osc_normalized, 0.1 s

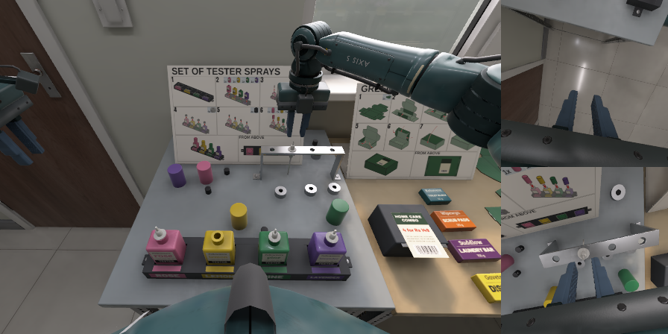R 582 -118 174, 0 0 -100, 0 -100 0, 23. L 432 429 228, 0 -1 -100, -100 0 0, 23. Base. Head 0 45. Camera 111 0 506, 71 0 -70, 0 -100 0

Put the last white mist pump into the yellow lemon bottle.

[0.001, 0.004, -0.051, 0.000, 0.000, 0.000, 0.64, 0.000, 0.000, 0.000, 0.000, 0.000, 0.000, 0.59, 0.000, 0.000, 0.000, 0.000, 0.000]
